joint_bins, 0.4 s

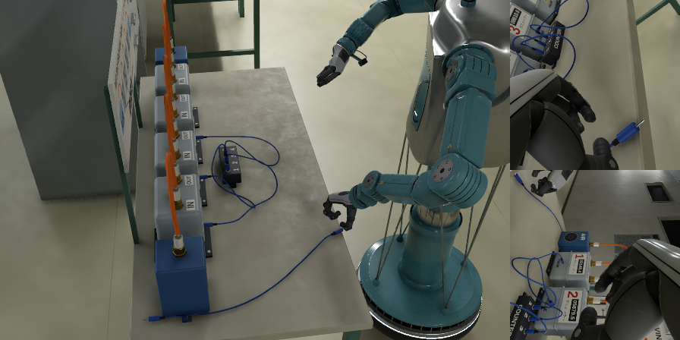R joints 55 56 -72 130 35 -27 -19, 442 -70 261, 70 25 -66, -10 96 26, 13, tips 18 27 106, 17 67 107, 7 44 74. L joints 24 77 -71 120 2 -27 46, 334 319 42, 13 16 -98, -77 63 0, 13, tips 17 -27 107, 18 -67 108, 6 -44 74. Torso joints 339. Base. Camera 339 1520 1204, 14 -76 -63, -98 -18 -1

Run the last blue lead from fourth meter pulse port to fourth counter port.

128 128 128 128 128 128 128 35 128 128 128 128 128 128 128 128 128 131 112 118 99 129 154 104 35 128 128 128 128 128 128 128 128 128 128 128 128 128
